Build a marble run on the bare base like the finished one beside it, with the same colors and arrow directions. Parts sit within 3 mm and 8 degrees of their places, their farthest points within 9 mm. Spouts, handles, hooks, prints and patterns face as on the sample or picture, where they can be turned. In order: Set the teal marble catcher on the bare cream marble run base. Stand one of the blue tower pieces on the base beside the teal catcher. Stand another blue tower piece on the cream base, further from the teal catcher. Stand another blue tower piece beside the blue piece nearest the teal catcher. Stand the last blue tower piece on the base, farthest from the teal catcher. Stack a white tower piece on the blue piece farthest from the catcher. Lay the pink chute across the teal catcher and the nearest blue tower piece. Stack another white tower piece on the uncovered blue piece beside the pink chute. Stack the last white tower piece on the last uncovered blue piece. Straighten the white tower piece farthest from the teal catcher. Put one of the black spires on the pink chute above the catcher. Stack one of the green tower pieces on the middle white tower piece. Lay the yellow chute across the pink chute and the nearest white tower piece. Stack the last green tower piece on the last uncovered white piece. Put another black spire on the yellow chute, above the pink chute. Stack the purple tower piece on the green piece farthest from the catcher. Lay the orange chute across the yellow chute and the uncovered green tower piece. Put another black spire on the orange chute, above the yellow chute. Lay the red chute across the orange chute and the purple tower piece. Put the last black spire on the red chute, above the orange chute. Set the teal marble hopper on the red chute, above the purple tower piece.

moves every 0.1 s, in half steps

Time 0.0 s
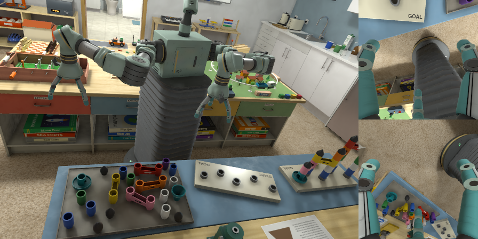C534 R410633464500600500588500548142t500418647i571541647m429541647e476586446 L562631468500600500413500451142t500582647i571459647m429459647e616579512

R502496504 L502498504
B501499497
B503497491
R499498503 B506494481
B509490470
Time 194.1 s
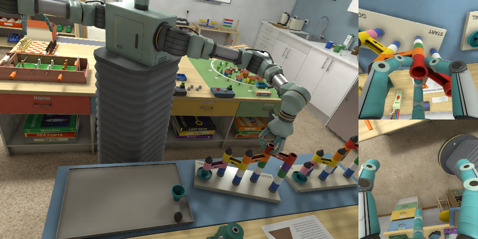C534 R323604568500600500586500449142t500418647i571541647m429541647e341557501 L622640430501600501579499561024t500521645i517491643m483490644e604575496

L503520503t500481491i477513487m524513486
L499508503t500493498i491505497m509505497
L499506503t500501500i500500501m500500501
L499504503t500502500i501499500m499499500
Lt500502500i502499500m498498500
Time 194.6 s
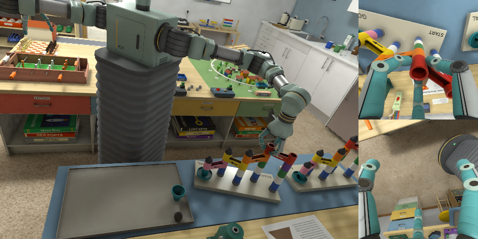C534 R324603567500600501586500449142t500418647i571541647m429541647e341557501 L622641430500600502579499561029t500524646i519490645m481489645e604574496

L500492504t500503499i503498499m497499499
L500478504m497499500e501498497
L499462503t500502500m497499500
L499446503t500502501i502498502m497498501
L495434498t500503501i503498502m496497501
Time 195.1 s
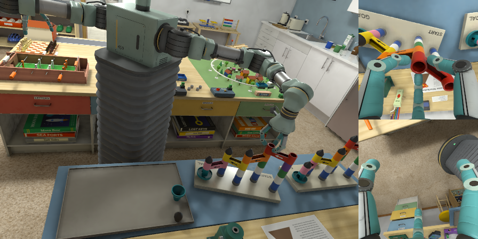C534 R324603567500600501586500449142t500418647i571541647m429541647e341558501 L622635430500600502579499561037t500527646i523487645m477487645e605573497

L468434481501504502500i503498502
L436442460501508502500t500502501i502498501m498498501
L400464437500516500500e501490449
L379484424500520500500i501499501m499499501e498504431
L369502416500526500500e493514416
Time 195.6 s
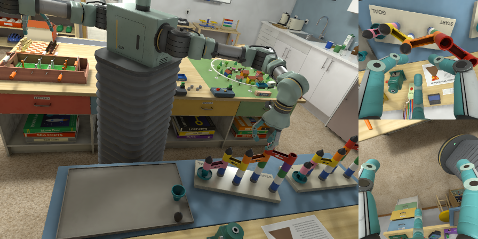C534 R324603567500600501586500449142t500418647i571541647m429541647e341558501 L608626421500600502584499555043t500530647i525485646m474485647e605568490

L367514417500528500500
L370532420500532500500
L376552423499532503500
L383570427499532503500
L386580430499530503500
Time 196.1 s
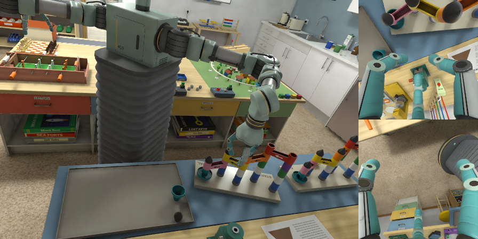C534 R324603567500600501586500449142t500418647i571541647m429541647e341557501 L579636402500600502594499533044t500530647i526485647m474485647e602571469

L386584430498530501500
L386586430498530501500
L388586429498530501500
L389586431498528501500
L389584433498524501500
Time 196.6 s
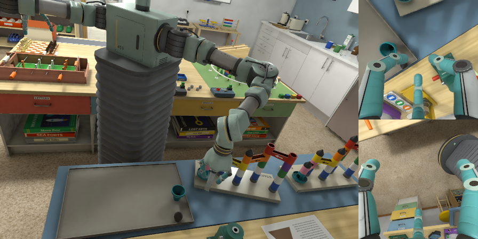C534 R324603567500600501586500449142t500418647i571541647m429541647e341557501 L554655386501600502599499512044t500530647i526485647m474485647e590571444

L392582434498520501500
L403574440499516503500e405514393
L416564450498514501500
L437546462498510501500
L453532473
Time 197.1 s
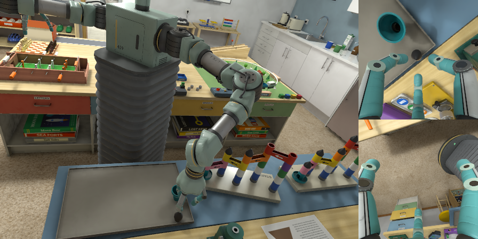C534 R324603567500600501586500449142t500418647i571541647m429541647e341557502 L536670374500600502600499501044t500530647i526485647m474485647e572573423

L475518487
L489506494
L498500501
hold
hold
L503516503
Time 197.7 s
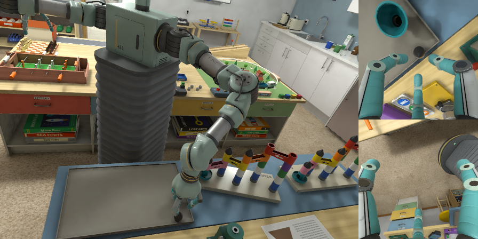C534 R324603567500600501586500449142t500418647i571541647m429541647e341557502 L534672373500600502600500501044t500530647i526485647m474485647e569575420

L505534502496500502500
L505550502
L505554502
L502554504
L501552502t500495500i496503500m504503500
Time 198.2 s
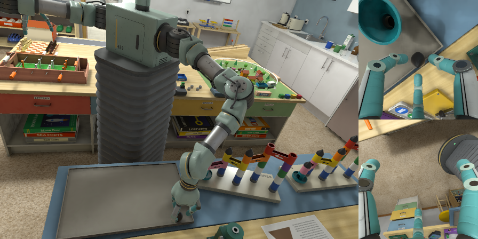C534 R324603567500600501586500449142t500418647i571541647m429541647e341557502 L534683373500600500600500501044t500530647i526485647m474485647e566579419

L501538502t500488500i490506500m511506500
L501524502t500494498i492505497m508505497
L501510502t500498500i497501500m503502500
Lt500496499i495503498m504503498
Lt500487496i486508494m514508494
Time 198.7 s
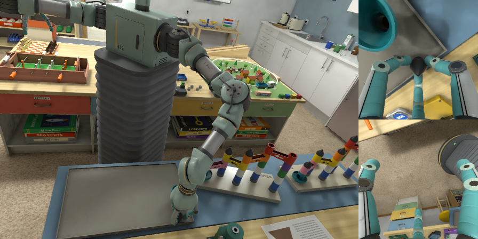C534 R324603567500600501586500449142t500418647i571541647m429541647e341557502 L534687373499600500600501501028t500522647i519489646m481489646e564583418

L501494502t500480491i477514487m524513487
L504476505t500478489i474516484m526515484
L511452510
L536426526
L562408542
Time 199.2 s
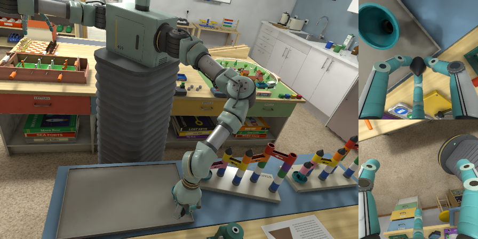C534 R324603567500600501586500449142t500418647i571541647m429541647e341557502 L538679375500600500600500501025t500520646i518490646m482490646e568579421

L589402559
L602400567
L609402572
L609402572
L609404574502502499500e576496626
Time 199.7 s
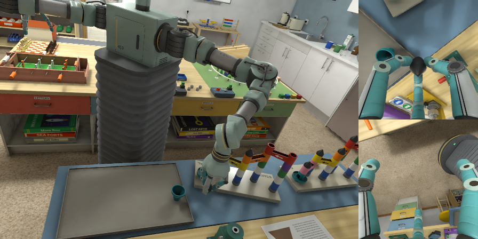C534 R324603567500600501586500449142t500418647i571541647m429541647e341557502 L559659389499600500600501501025t500520646i518490646m482490646e590571443

L609404574
L609406574
L609406574
L611404573
L611404573
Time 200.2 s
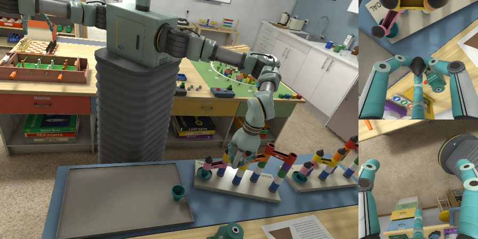C534 R324603567500600501586500449142t500418647i571541647m429541647e341557501 L583639404499600500600501500025t500520646i518490646m482490646e602570469

L615412576e519470597
L616424580e513470595
L622444582e508472588
L624462583e504476583
L617480577e501482567
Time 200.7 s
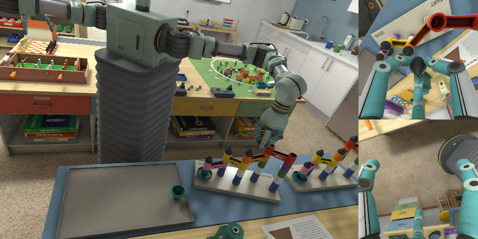C534 R324603567500600501586500449142t500418647i571541647m429541647e341558501 L608626421499600500600501500025t500520646i518490646m482490646e605564489

L602490568
L577496551
L556500538
L530500524
L515498513499500498500
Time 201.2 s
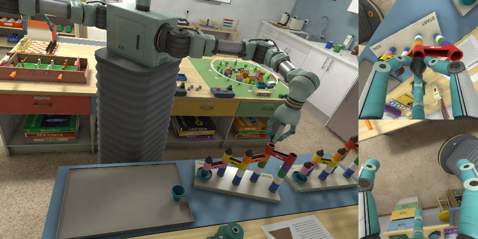C534 R324603567500600501586500449142t500418647i571541647m429541647e341558501 L622626430499600500600501500025t500520646i518490646m482490646e604562497

Lt500479489i475516484m524514485
hold
hold
L498510501t500478488i475517483m525514484
L496520500t500477487i474517482m526515483
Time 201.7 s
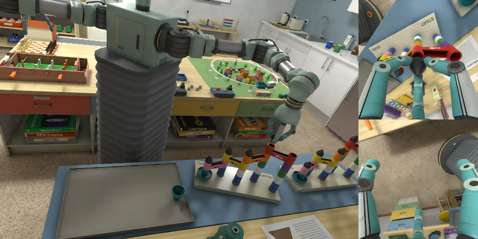C534 R324603567500600501586500449142t500418647i571541647m429541647e341558501 L622626430500600500600500500025t500520646i518490646m482490646e604562498

L496526500
L498520501i473518481m527516482
L499516503t500477487i472518480
L501516502t500476487
L500522504
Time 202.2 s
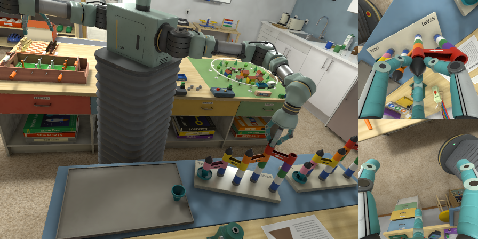C534 R324603567500600501586500449142t500418647i571541647m429541647e341558501 L622631430500600500600500500024t500520646i518490646m482490646e605564498

L502530504
L502538504e502526499
L503540503e499526498
L502532505i471517481m528517481e500520500
Lt500475486i469517479m530518479e500518500
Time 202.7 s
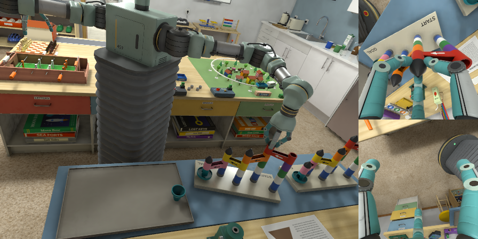C534 R323604568500600500586500449142t500418647i571541647m429541647e341558501 L622634430501600499600499500024t500520646i518490645m483490645e605567497

Li469518478m531518478
hold
Lt500474486
Lt500480490i475514485m524514485
L501520502t500493497i491505496m509505496
L498510501t500501500i500500501m500500501
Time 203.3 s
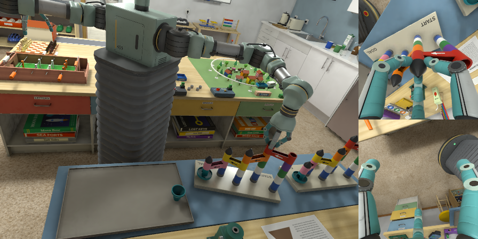C534 R323604568500600500586500449142t500418647i571541647m429541647e341558501 L622635430501600499600499500025t500520645i518490645m483490645e605568497

L498506501t500502500i501499500m499499500
Lt500502500i502498500m498498500
L499496503t500503500i502498500m497498500
L500488504t500505500i504498500m495497500
L498476505t500513501i512493501m488493501
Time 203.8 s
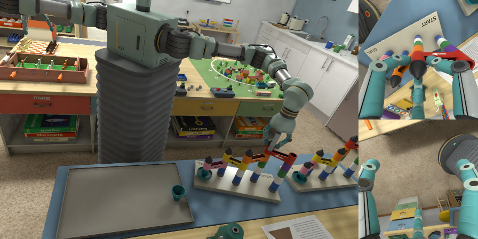C534 R324603567500600501586500449142t500418647i571541647m429541647e341558501 L622635430500600500600500500034t500526646i522488645m479488645e605567498

L500462504t500514501i513492501m487492501
L499446503m489494501
L498430501t500505500
L482414495t500502500e498456495
L461406487500502500500e497458493
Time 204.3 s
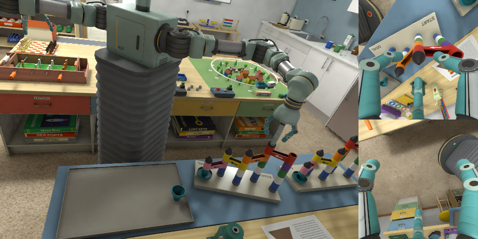C534 R324603567500600501586500449142t500418647i571541647m429541647e341558501 L621624430500600500600500500063t500540647i534480646m466480646e604561498

L419428470500508500500
L382464456500512500500
L358506447501516502500
L355534444501518502500
L358552445501520502500e500536426
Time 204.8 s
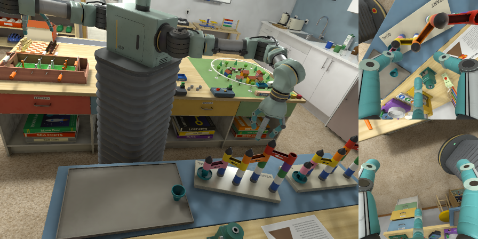C534 R324603567500600501586500449142t500418647i571541647m429541647e341558501 L598618421500600500600500491064t500540647i535480646m465480646e604559491

L363562447501520502500e496544412
L371576450501520502500
L377588454501520502500
L383602458500520500500
L386606459498518501500
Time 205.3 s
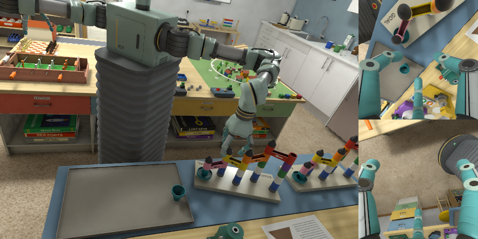C534 R324603567500600501586500449142t500418647i571541647m429541647e341557501 L571635410500600502597500477064t500540647i535480646m465480646e602567471

L387606458498516501500
L389606457499516503500
L390604459501514502500
L393602460501514502500
L401592465500510500500
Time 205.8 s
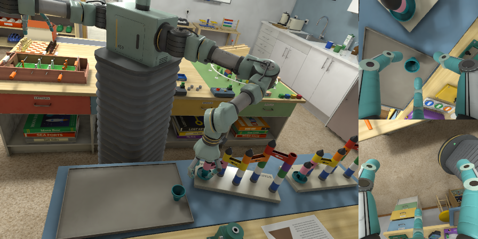C534 R324603567500600501586500449142t500418647i571541647m429541647e341557501 L547658400500600502594501466064t500540647i535480646m465480646e591570445

L415578470498508501500
L436558478
L454542485498504501500
L474524492
hold
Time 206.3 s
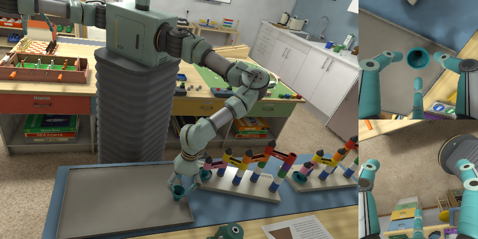C534 R324603567500600501586500449142t500418647i571541647m429541647e341557502 L533671395500600502592501462064t500540647i535480646m465480646e580574431

hold
hold
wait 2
L502514504498500501500
L502532504
L502546505497500499500
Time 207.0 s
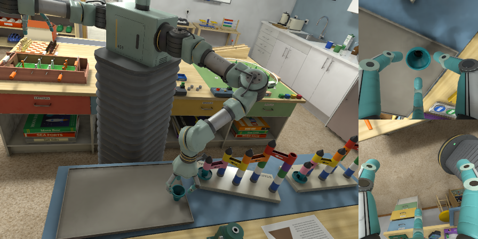C534 R324603567500600501586500449142t500418647i571541647m429541647e341557502 L533674395500600501592501462064t500540647i535480646m465480646e579575430

L502550504
L501550502
L501550502t500496500i497502500m503502500
L501538502t500488500i490506500m510506500
L499522503t500488500i490506500m510506500
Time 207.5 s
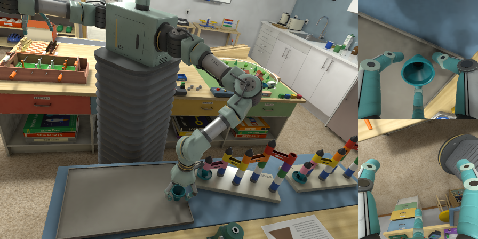C534 R324603567500600501586500449142t500418647i571541647m429541647e341557501 L533685395500600500592500461056t500535647i532482646m468482646e575579427

L501508502t500488500i490506500m510506500
Lt500488500i490506500m510506500
Lt500498500i495503500m505503500
Lt500494498i492505497m508504497
Lt500486494i483510491m517510491
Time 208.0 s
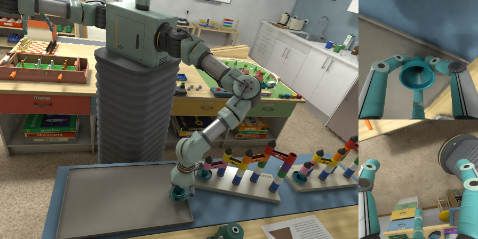C534 R324603567500600501586500449142t500418647i571541647m429541647e341557502 L533686395500600500592500462029t500522646i520489646m480489646e575580426

Lt500478490i475514485m525514485
L499498503t500480490i475514485m525514485
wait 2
L501498502
hold
L503496501
L518482505
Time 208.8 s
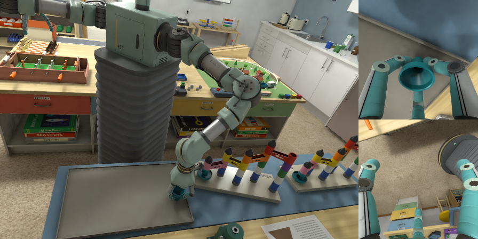C534 R324603567500600501586500449142t500418647i571541647m429541647e341557502 L533686395500600500592500461025t500519646i518489645m482489645e575580426

L540462511
L571436517
L593414522
L610398526
L618390529e580464617
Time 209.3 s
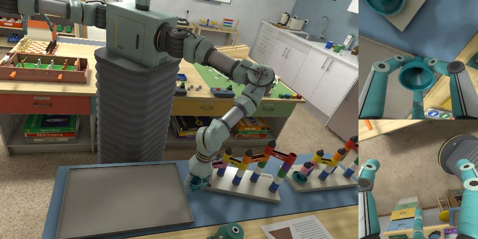C534 R324603567500600501586500449142t500418647i571541647m429541647e341557502 L550671399500600500592500462025t500519645i518489645m482489645e587573439

L622388529e572474623
L623388531
L623388531
L623388531
L622388529
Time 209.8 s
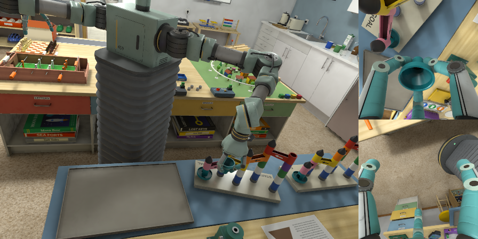C534 R324603567500600501586500449142t500418647i571541647m429541647e341557501 L576648405500600500592500462025t500519645i518489645m482489645e600567465

L624388528
L627394531e514466570
L635404532e509468560
L643422535e505470546
L651438536e502474534
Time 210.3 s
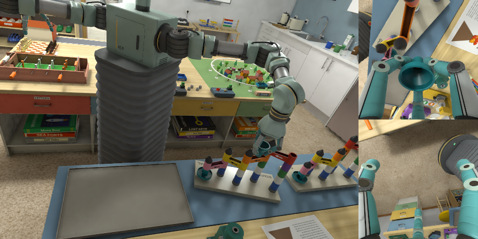C534 R324603567500600501586500449142t500418647i571541647m429541647e341558501 L604628411499600500592501462025t500519645i518489645m482489645e603560480

L656452536
L654464537
L640484534
L623502531
L596510523
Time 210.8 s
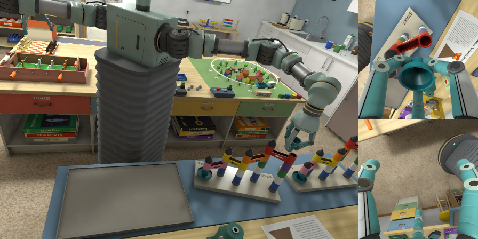C534 R324603567500600501586500449142t500418647i571541647m429541647e341557501 L635623418499600500592501462025t500519645i518489645m482489645e603557481

L570510519
L540504511499498498500
hold
hold
hold
L499504503501500502500t500479488i472516481m528516481
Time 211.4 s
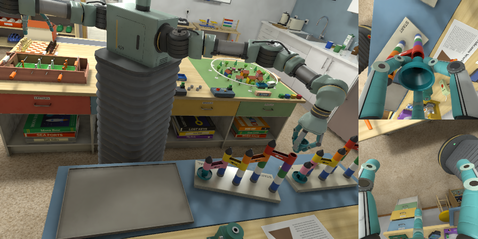C534 R324603567500600501586500449142t500418647i571541647m429541647e341558501 L642625419500600500593500462025t500519645i518489645m482489645e603558477

L499510503502500504500t500477487i470517479m531517479
L501516502503500507500t500476486i469517478m531517478
L501516502503500507500
L501516502
L499514503t500477487i469518478m531518478
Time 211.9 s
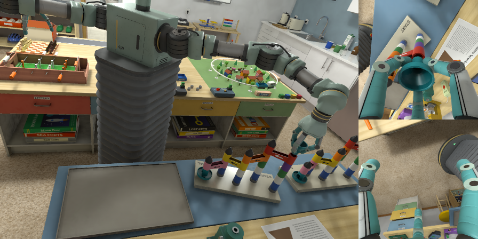C534 R324603567500600501586500449142t500418647i571541647m429541647e341557501 L642628419496600502593505462024t500518645i518489645m482489645e602560474

L499514503
L499514503
L500522504
L499530503
L501542502e501530493
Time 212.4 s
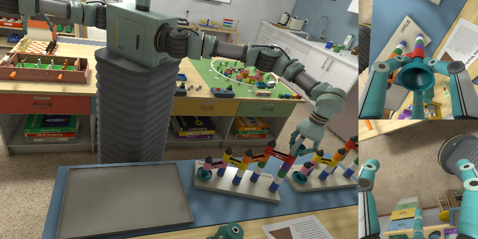C534 R324603567500600501586500449142t500418647i571541647m429541647e341557501 L642632419496600502592504462024t500519645i518489645m482489645e602562473

L503542501
L503532503
hold
Li470517480m530517480
L504528500
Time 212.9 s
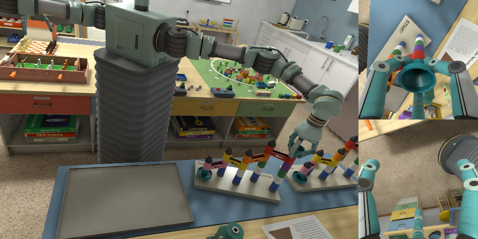C534 R323604568500600500586500449142t500418647i571541647m429541647e341558501 L641634420496600501593504462024t500519645i518490644m482490644e602565473

hold
L503526501t500481491i477513487m524514487
L501516502t500494498i491505497m509505497
L499508503t500501500i500500501m500500501
L499506503t500502500i501499500m499499500
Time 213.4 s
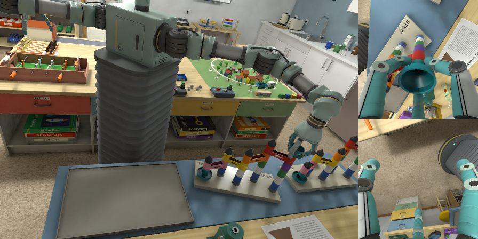C534 R324603567500600501586500449142t500418647i571541647m429541647e341558501 L641635419496600501592504462028t500521645i519489645m481489646e603564473

Lt500502500i502499500m498499500
L500496504t500503499i503498499m497499499
L498492505t500515501i512493501m488493501
Lt500517501i515492501m485491501
L497490503i512493501m488493501
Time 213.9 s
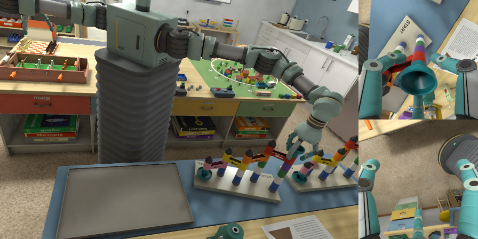C534 R324603567500600501586500449142t500418647i571541647m429541647e341558501 L641635420496600502593505462056t500537646i531482646m469482646e603564474

L499480503
L501466502i502499501
L501448502
L499432503t500505500i504498500m496498500
L493406505t500513500i511493500m489494500
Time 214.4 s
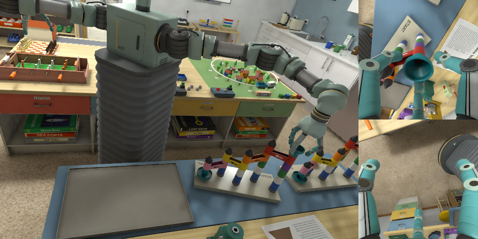C534 R324603567500600501586500449142t500418647i571541647m429541647e341557501 L642626419496600502593505462069t500543646i536479647m463479646e602560475

L484392507t500519500i516490500m484491500
L453410512499500498500e502454543
L420442518t500508500i508496500
L398472521498500496500m497498500
L394486523500500496500
